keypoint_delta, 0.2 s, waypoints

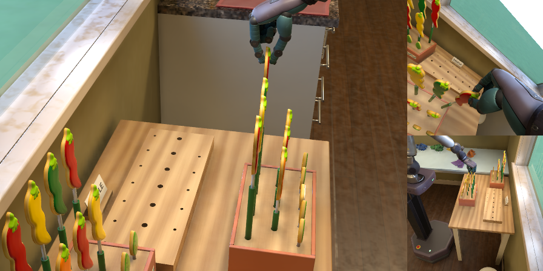R 131 491 1008, 0 100 0, -99 0 17, 0, tips 15 36 125, 16 55 126, 7 44 67, -10 42 60, -21 41 54. Base. Camera 863, 1 56 83, 100 -2 0

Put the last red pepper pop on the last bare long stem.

R500502500499501500499501500t501505499i501494498m500500500r500500500l500500500 B500500500
